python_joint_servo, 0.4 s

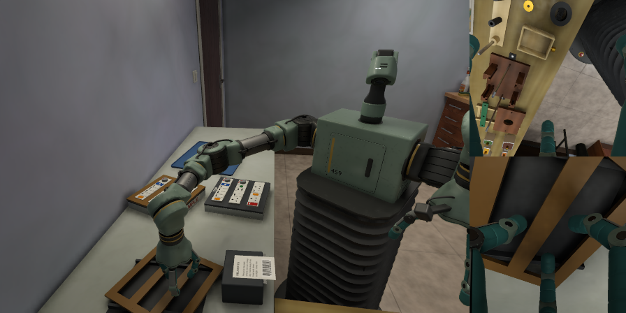R joints 84 24 -84 58 -132 109 71, 635 -202 51, 0 0 -100, -32 95 0, 51, tips 0 -34 147, 29 17 147, -29 17 147. L joints 117 58 -82 121 -113 138 -74, 356 280 295, 0 0 -100, 0 -100 0, 142, tips 0 82 147, 71 -41 147, -71 -41 147. Torso joints 326. Base. Camera 861 270 658, -62 -66 -43, -72 69 -1
right.servo_j([1.459, 0.411, -1.463, 1.020, -2.310, 1.909, 1.236])
right.gripper.move(0.051)
right.move_thumb(0.000, -0.034, 0.147)
right.move_index(0.029, 0.017, 0.147)
right.move_middle(-0.029, 0.017, 0.147)
left.servo_j([2.043, 1.017, -1.430, 2.115, -1.978, 2.413, -1.291])
left.gripper.move(0.142)
left.move_thumb(0.000, 0.082, 0.147)
left.move_index(0.071, -0.041, 0.147)
left.move_middle(-0.071, -0.041, 0.147)
torso.move(0.326)
base.move(0.000, 0.000, 0.000)

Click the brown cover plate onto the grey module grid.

right.servo_j([1.422, 0.403, -1.457, 1.000, -2.316, 1.867, 1.245])
right.move_index(0.029, 0.016, 0.146)
left.servo_j([2.044, 1.017, -1.429, 2.115, -1.977, 2.413, -1.290])
